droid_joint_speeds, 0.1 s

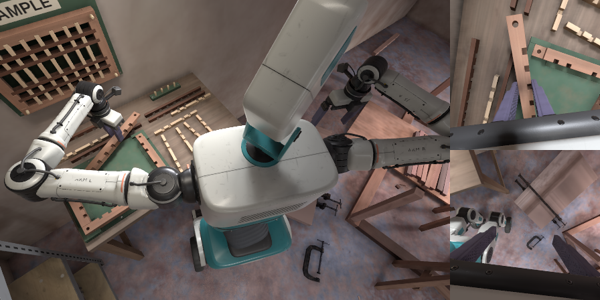R joints 46 117 -22 138 -57 93 -147, 225 -370 1039, 0 0 -100, 0 -100 0, 128. L joints 95 78 -98 103 90 -86 -14, 414 429 887, 0 0 -100, -63 -78 0, 30. Torso joints 338. Base. Camera -162 194 1729, 45 -19 -87, -24 -97 9

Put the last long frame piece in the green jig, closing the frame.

[0.01, 0.01, 0.00, 0.01, 0.01, 0.00, 0.00, 0.00, -0.05, 0.25, 0.03, 0.09, -0.03, 0.04, -0.82, 1.00, 0.000, 0.000, 0.000, 0.00]
